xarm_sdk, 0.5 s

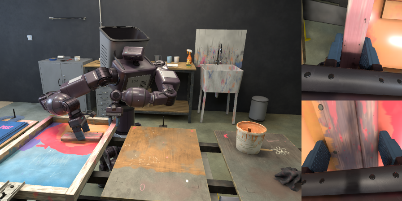R 410 -506 884, 21 23 -95, 78 -62 2, 89. L 409 -318 883, 29 -29 -91, -71 -71 0, 32. Camera 1452 -890 1434, -73 60 -32, 63 77 1
right.set_servo_cartesian([410.1, -506.0, 883.6, 178.5, -17.8, 52.2])
right.set_gripper_position(808)
left.set_servo_cartesian([409.0, -317.8, 882.5, -179.9, -24.4, -44.9])
left.set_gripper_position(289)

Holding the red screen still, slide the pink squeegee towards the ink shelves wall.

right.set_servo_cartesian([438.0, -622.4, 895.5, 163.3, -17.1, 54.2])
right.set_gripper_position(694)
left.set_servo_cartesian([409.3, -317.6, 883.1, -179.9, -24.3, -44.2])
left.set_gripper_position(189)
